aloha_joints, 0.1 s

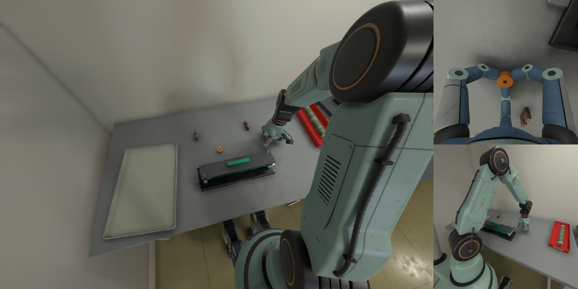R joints 21 19 114 7 37 -96, 389 -156 3, 0 0 -100, 35 94 0, 21, tips 0 -19 132, 15 9 131, -16 9 132. Torso joints 153. Base. Head -14 56. Camera 51 193 591, 54 -14 -83, -24 -97 0
[0.366, 0.323, 1.987, 0.121, 0.648, -1.674, 0.15, 0.000, -0.019, 0.132, 0.015, 0.009, 0.131, -0.016, 0.009, 0.132, 0.153, 0.000, 0.000, 0.000, -0.245, 0.978]

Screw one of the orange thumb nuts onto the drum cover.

[0.366, 0.323, 1.987, 0.121, 0.648, -1.674, 0.04, 0.000, -0.015, 0.129, 0.009, 0.005, 0.128, -0.010, 0.006, 0.128, 0.153, 0.000, 0.000, 0.000, -0.245, 0.977]
